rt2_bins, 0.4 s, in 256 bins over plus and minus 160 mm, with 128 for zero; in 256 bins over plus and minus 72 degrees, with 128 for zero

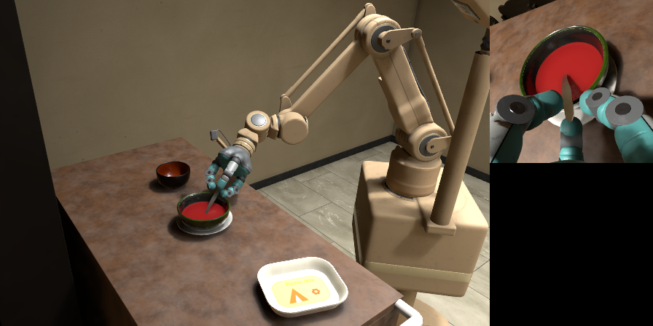R 591 331 993, 32 83 -45, 35 -55 -76, 20, tips 0 -20 120, 17 10 120, -18 11 120. Camera 391 1279 1570, 13 -88 -46, -99 -15 3

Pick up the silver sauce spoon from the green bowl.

0 129 131 126 126 129 128 217 128 128 128 128 128 128 128 128 128
